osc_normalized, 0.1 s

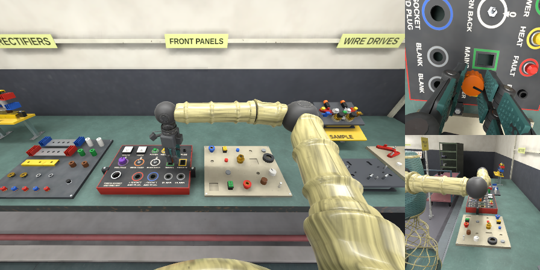R 656 6 911, -1 -1 -100, 92 -40 0, 27. Base. Head -12 38. Camera 122 -17 1439, 77 -16 -61, -21 -98 0

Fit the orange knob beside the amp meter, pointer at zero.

[0.043, 0.131, 0.012, 0.000, 0.005, 0.074, 1.00, 0.000, 0.000, 0.000, 0.000, 0.000]
